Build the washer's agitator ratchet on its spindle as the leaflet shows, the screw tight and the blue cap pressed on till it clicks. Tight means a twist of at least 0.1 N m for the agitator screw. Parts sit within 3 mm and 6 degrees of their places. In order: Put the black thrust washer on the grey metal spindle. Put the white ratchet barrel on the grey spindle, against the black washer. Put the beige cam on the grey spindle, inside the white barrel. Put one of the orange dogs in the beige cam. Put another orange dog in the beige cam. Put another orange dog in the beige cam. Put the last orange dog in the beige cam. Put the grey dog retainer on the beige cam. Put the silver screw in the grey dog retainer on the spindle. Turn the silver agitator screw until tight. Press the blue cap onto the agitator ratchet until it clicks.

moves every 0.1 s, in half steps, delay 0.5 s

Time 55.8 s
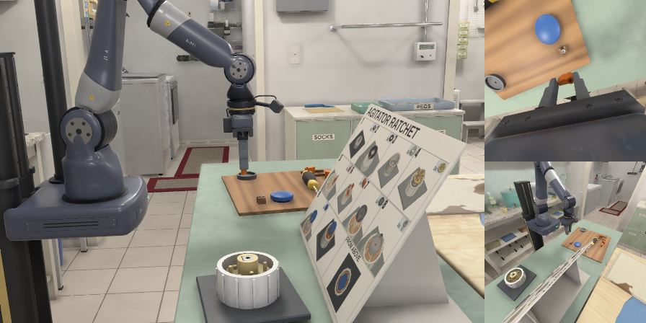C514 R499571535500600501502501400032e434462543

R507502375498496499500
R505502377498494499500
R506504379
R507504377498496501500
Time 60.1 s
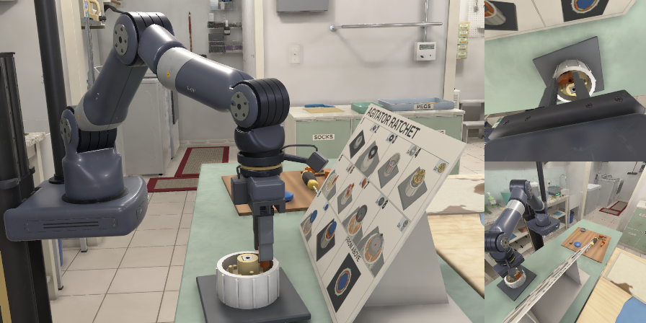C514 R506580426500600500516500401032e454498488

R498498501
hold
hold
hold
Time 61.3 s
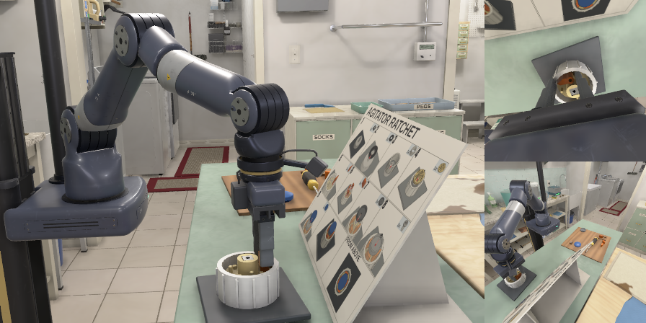C514 R506582426500600500516500401041e454498488

R504448534500508500500
R507448567500514500500
R513466598500520500500
R514486617500526500500
R514498623500528500500
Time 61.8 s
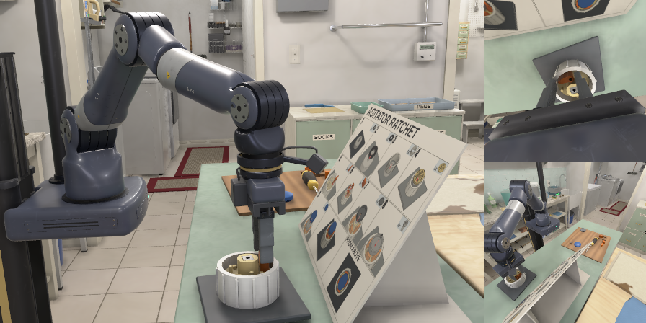C514 R506580426500600500516500401038e454498488

R514498623500528500500
R513498621502528499500
R514500623502528499500
R516500623502528501500
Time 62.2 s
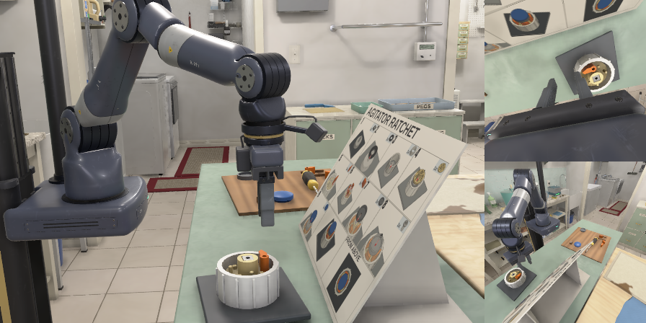C514 R508571443500600500504500400038e452487497

R516498623502526501500
R518498622502526499500
R519500621500528500500
R521500621500528500500
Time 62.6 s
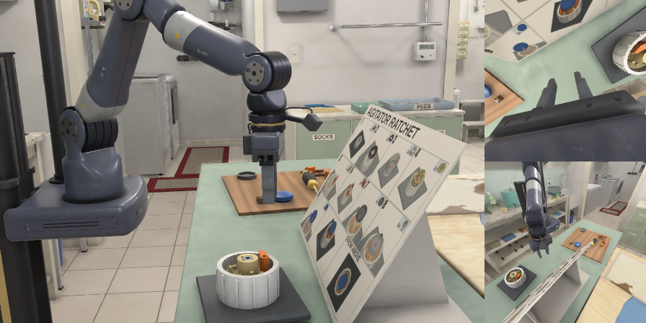C514 R511571470500600500482500402038e450476512

R525500618502528499500
R529500619502528499500
R531500618502528499503
R535500619502528499500
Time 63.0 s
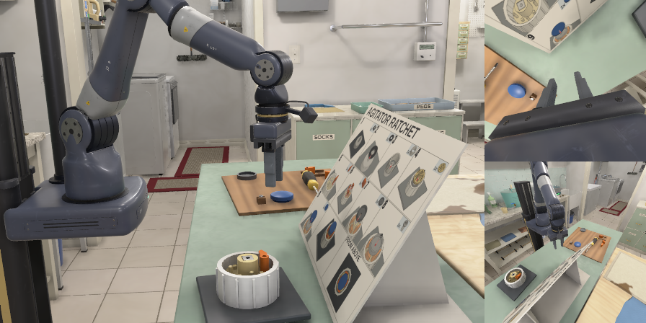C514 R515571497500600500462500408038e449471525

R537500616502528499500
R541500615502528499500
R540500613502526501500
R542500615502526501500
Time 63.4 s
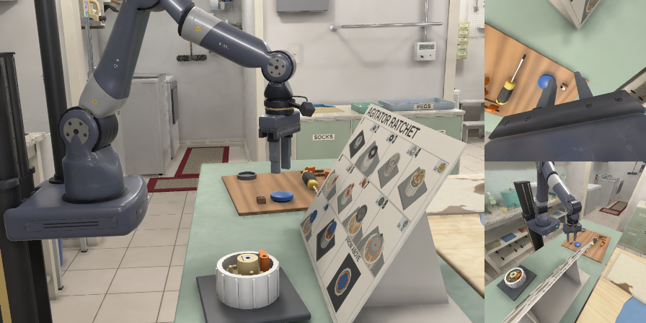C514 R521572523500600499443499418038e450469536

R542500615502528499504
R542500613501528498500
R541500615502528499500
R541502615502528499500
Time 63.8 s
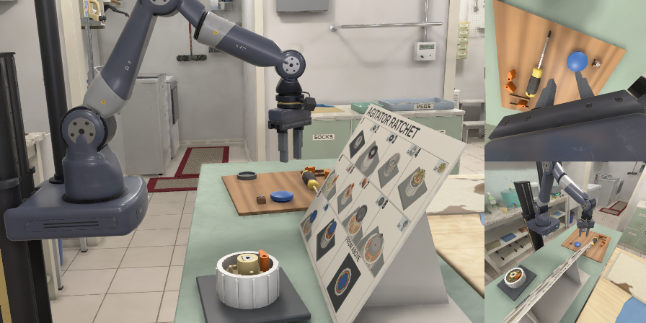C514 R529572549500600499427499432041e455472546

R538508608500526500500
R528532579500518500500
R517556549502512499500
R508558521
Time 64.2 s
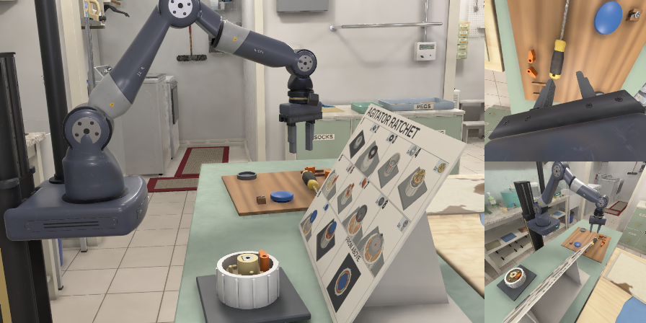C514 R539572575500600500414500449045e463478557

R501544504
R498524499
R497508497
hold
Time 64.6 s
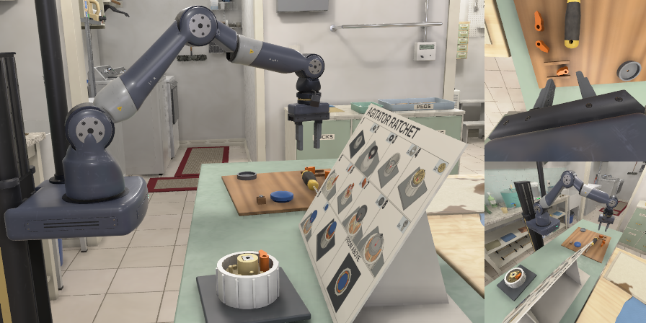C514 R546577596499600499407499464045e471489569

hold
hold
R499498498
hold
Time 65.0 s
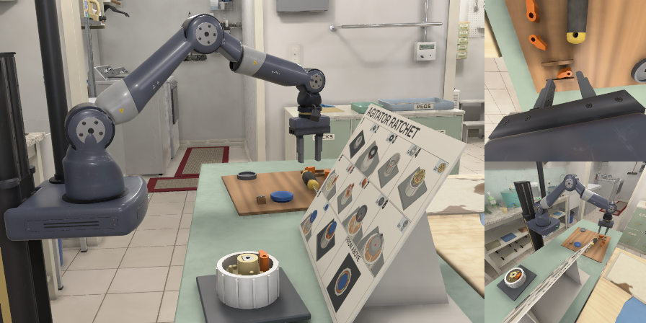C514 R547586598500600500406500465045e474494571

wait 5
R496498495
hold
hold
hold
hold
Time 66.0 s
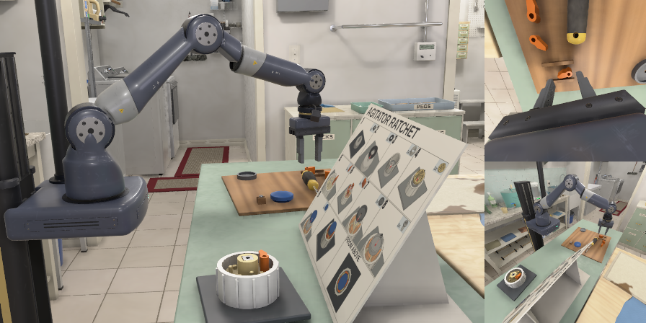C514 R547586598500600500406500465045e474494571

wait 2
R499510498500502500500
R501522498
R501526498
R499522498
R497514497
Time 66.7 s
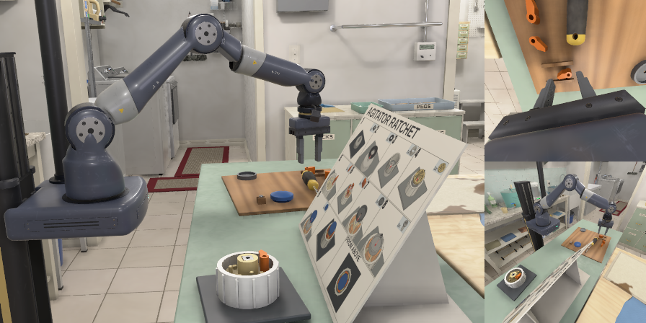C514 R547586597500600500406500465045e474494571

hold
hold
R498498499499500498476
hold
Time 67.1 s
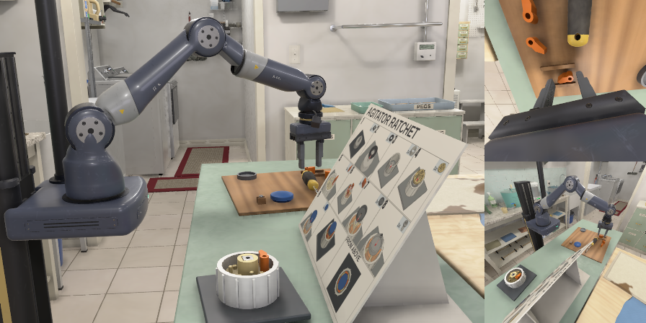C514 R548590597500600500406500466045e475496571

hold
R499498498
hold
hold
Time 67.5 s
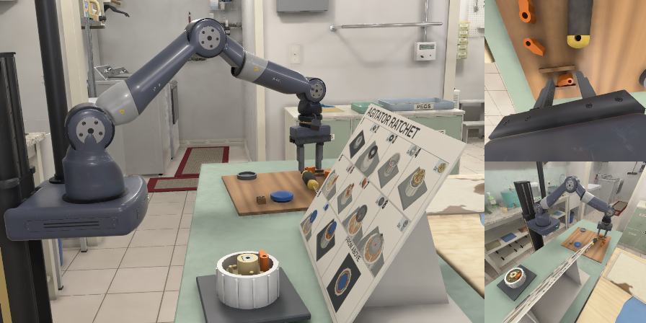C514 R548592597500600500406500466045e476497571

hold
R498478499
R498454499
R498424499
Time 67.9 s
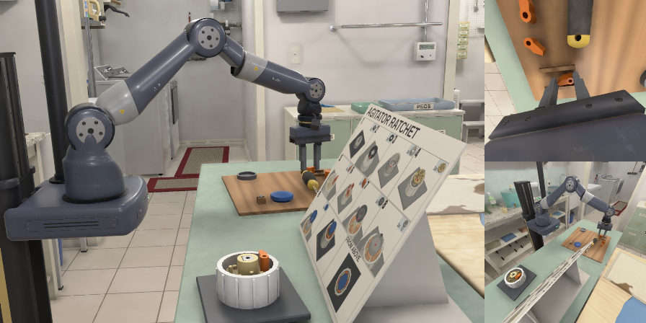C514 R548592597500600500406500466032e476497572

R498404492
R487408464501502502500
R473430429
R462460401500504500500
R458486387
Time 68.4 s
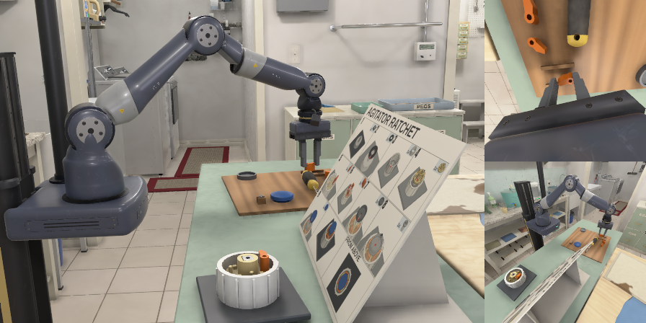C514 R547587597500600500406500466032e474495571

R457498383500502500500
R454498380500504500500
R454498380
R456500380498504501500
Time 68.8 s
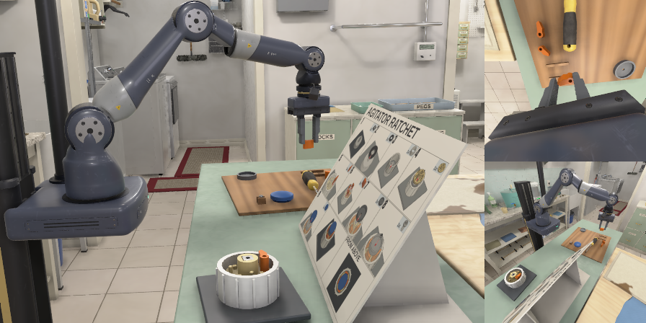C514 R545569589500600500406500467032e468485566

R456500382498504501500
R455498384498504501500
R457498383
R458500381500504500500
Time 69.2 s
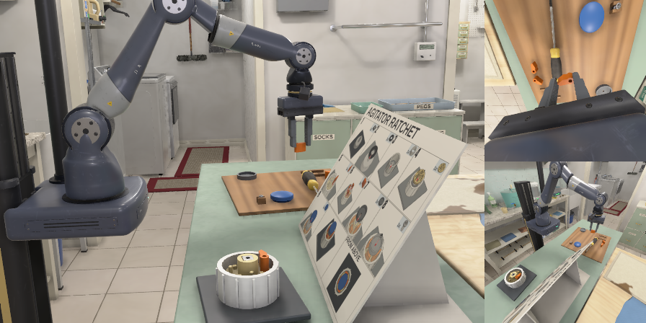C514 R536567564500600501405500469032e459475553

R462500380
R464498379498504501500
R468498378
R472500377498504501500
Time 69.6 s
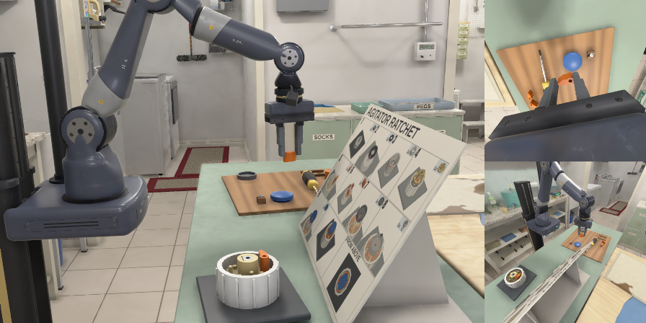C514 R526567538500600500404500472032e452470543

R474500376
R476500378498504501500
R481500379
R482500376500502500500
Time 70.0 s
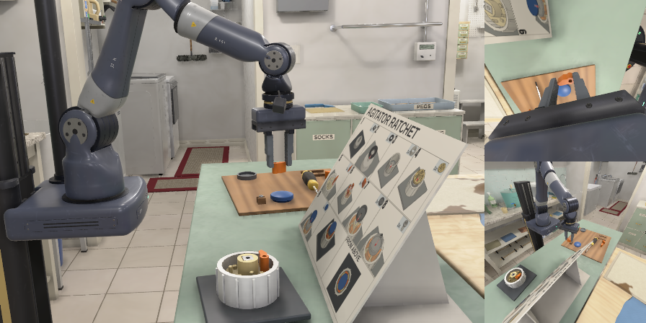C514 R518568512500600501403500475032e447468533

R482500376499504498500
R481502379
R481500379498504501500
R482500378
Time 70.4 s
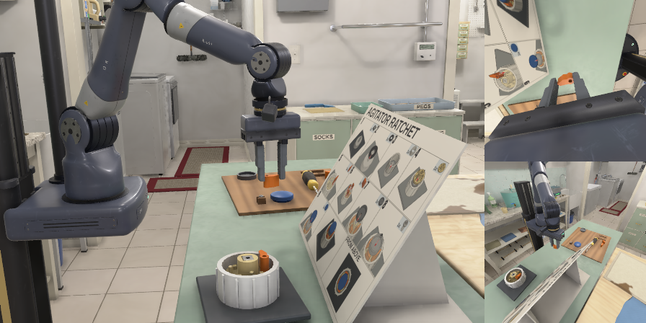C514 R512568485500600500403500477032e447471522

R482500378498502501500
R482502376498504499500
R483506386
R485514400500502500500
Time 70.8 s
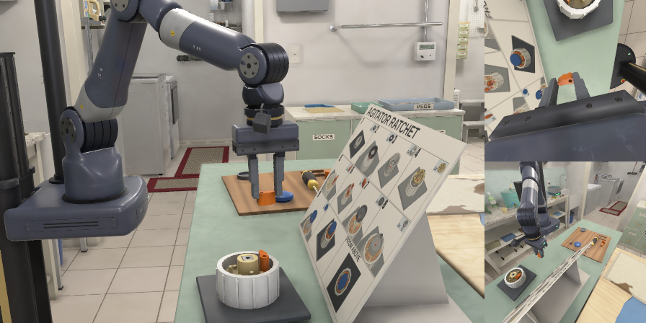C514 R508568457500600501402500479032e449478508

R492526438
R496534474498502501500
R499520496
R499506502
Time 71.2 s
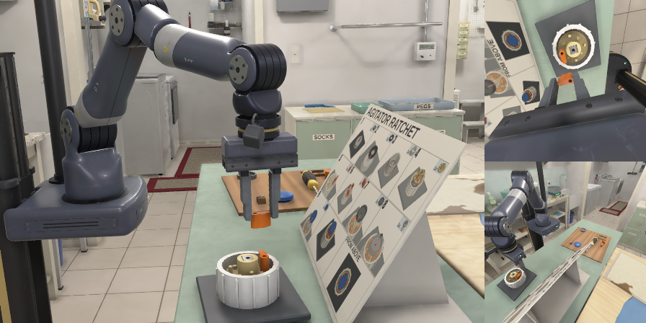C514 R505568430500600500402500482032e451491492

hold
hold
hold
hold
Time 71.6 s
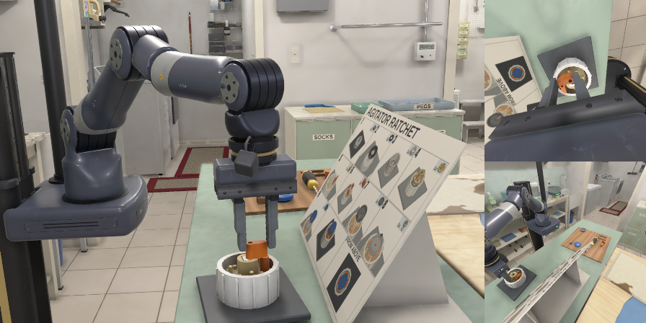C514 R503573415500600501401500483032e453504482

R499498504
R500498506
hold
hold
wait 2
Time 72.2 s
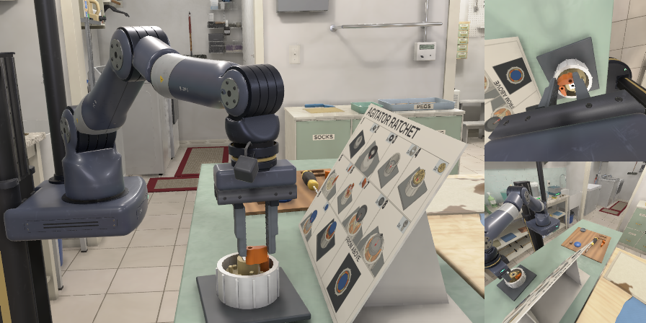C514 R503575415500600500401500484032e453504482

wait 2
R499500502
R499504502
R501508502
R501508502
R499508502
R499508502
R499508502
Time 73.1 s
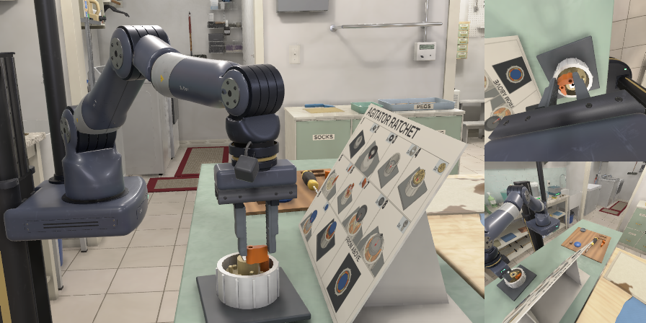C514 R503575416500600500401500484032e453504482

R499508502
R499508502
R498510501
R498510501
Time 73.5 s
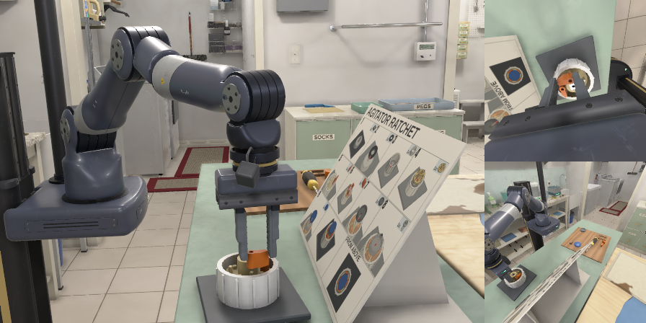C514 R503577416500600500401500484032e453504482

R498508501
R499506502
R499508502
R499506502
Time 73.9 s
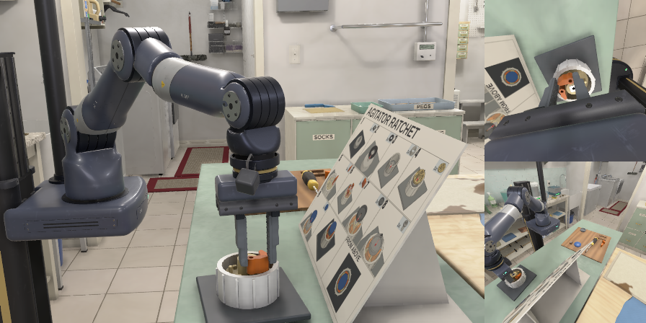C514 R503579416500600500401500484032e453504482

hold
R499502502
hold
hold
